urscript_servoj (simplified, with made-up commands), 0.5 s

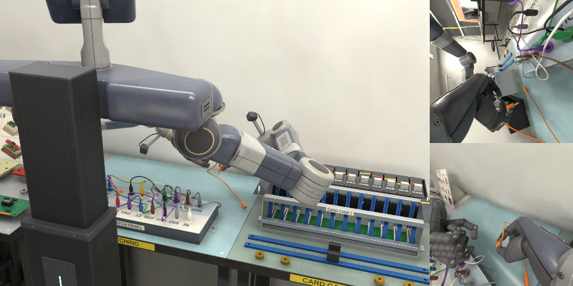R joints 63 64 -87 81 112 -64 1, 479 -156 128, -42 64 -64, 89 43 -16, 0, tips 11 38 123, 17 56 126, 7 45 63, -10 43 56, -22 42 51. L joints 27 62 -86 90 105 -47 -117, 444 -115 146, 48 -62 -61, 79 61 0, 5, tips 18 -32 107, 18 -62 108, 7 -43 74, -10 -40 66, -22 -39 59. Torso joints 560. Base. Camera -829 -551 787, 88 28 -39, 31 -95 1
right: servoj([1.0925, 1.1132, -1.5213, 1.4160, 1.9599, -1.1117, 0.0122])
right: rq_move(255)
right: set_thumb([0.011, 0.038, 0.123])
right: set_index([0.017, 0.056, 0.126])
right: set_middle([0.007, 0.045, 0.063])
right: set_ring([-0.010, 0.043, 0.056])
right: set_little([-0.022, 0.042, 0.051])
left: servoj([0.4666, 1.0907, -1.5040, 1.5643, 1.8380, -0.8132, -2.0346])
left: rq_move(241)
left: set_thumb([0.018, -0.032, 0.107])
left: set_index([0.018, -0.062, 0.108])
left: set_middle([0.007, -0.043, 0.074])
left: set_ring([-0.010, -0.040, 0.066])
left: set_little([-0.022, -0.039, 0.059])
set_torso([0.560])
set_base([0.000, 0.000, 0.0000])

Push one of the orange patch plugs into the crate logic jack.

right: servoj([1.1036, 1.1365, -1.5083, 1.4125, 1.9579, -1.1415, -0.0056])
right: rq_move(254)
right: set_thumb([0.018, 0.064, 0.111])
right: set_index([0.021, 0.027, 0.110])
right: set_middle([0.007, 0.045, 0.062])
left: servoj([0.4453, 1.1101, -1.5144, 1.5596, 1.8180, -0.7961, -1.9652])
left: set_index([0.019, -0.062, 0.108])
left: set_middle([0.007, -0.044, 0.073])
left: set_ring([-0.010, -0.040, 0.065])
left: set_little([-0.021, -0.039, 0.059])
